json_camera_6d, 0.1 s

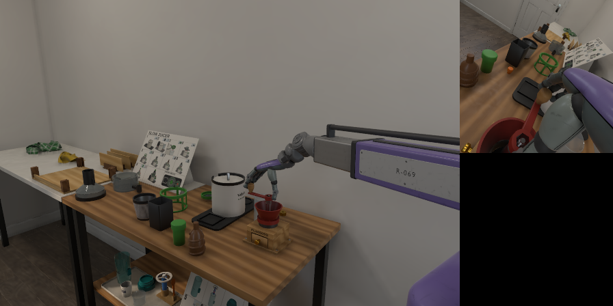R 106 135 1128, -22 96 16, -80 -27 54, 93, tips 15 -11 122, 21 105 117, 4 104 122, -13 100 119, -28 99 100. Base. Camera 596, -1 -97 -25
{"arm": {"position": [0.106, 0.135, 1.128], "rotation": [-0.558, 0.010, -0.830, -0.801, -0.269, 0.535], "gripper": 0.093, "thumb": [0.015, -0.011, 0.122], "index": [0.021, 0.105, 0.117], "middle": [0.004, 0.104, 0.122], "ring": [-0.013, 0.100, 0.119], "little": [-0.028, 0.099, 0.100]}, "base": [0.000, 0.000, 0.000]}

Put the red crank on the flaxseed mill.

{"arm": {"position": [0.105, 0.140, 1.130], "rotation": [-0.559, 0.008, -0.829, -0.801, -0.265, 0.537], "gripper": 0.086, "thumb": [0.014, 0.001, 0.124], "index": [0.020, 0.102, 0.118], "middle": [0.006, 0.094, 0.124], "ring": [-0.013, 0.100, 0.119], "little": [-0.028, 0.099, 0.100]}, "base": [0.000, 0.000, 0.000]}
